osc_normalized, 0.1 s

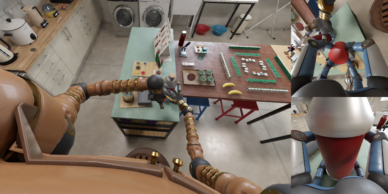R 752 -3 89, 74 66 -15, 39 -60 -70, 145, tips 0 -84 179, 78 4 179, 5 81 179, -81 -4 179. L 531 36 264, 32 -13 -94, -88 -40 -24, 57, tips 0 41 178, 40 0 177, 0 -35 175, -36 0 176. Base. Head 16 59. Camera 101 20 982, 49 14 -86, 28 -96 0

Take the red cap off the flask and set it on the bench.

[0.000, 0.000, 0.000, 0.000, 0.000, 0.000, -0.33, 0.000, 0.000, 0.000, 0.000, 0.000, 0.000, 0.000, 0.000, 0.000, 0.000, 0.000, 0.000, -0.002, -0.001, -0.150, 0.000, 0.000, 0.000, 0.57, 0.000, 0.000, 0.000, 0.000, 0.000, 0.000, 0.000, 0.000, 0.000, 0.000, 0.000, 0.000, 0.000, 0.000, 0.000, 0.000, 0.000]
